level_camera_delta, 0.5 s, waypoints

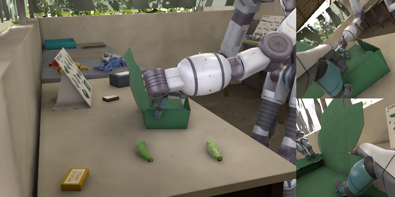R 8 485 1535, 10 54 -84, -86 -38 -35, 58, tips 35 26 152, 30 106 154, 6 103 154. L 31 427 1279, -12 91 39, -14 37 -92, 43, tips 21 -28 153, 29 -93 155, 6 -92 155. Base. Camera 1285, -1 28 96, 100 3 0

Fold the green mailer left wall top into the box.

R503510499501500501511t487488501i500498500m500500500 L500507500498500499499t500501501i500503500m500501500 B500500500
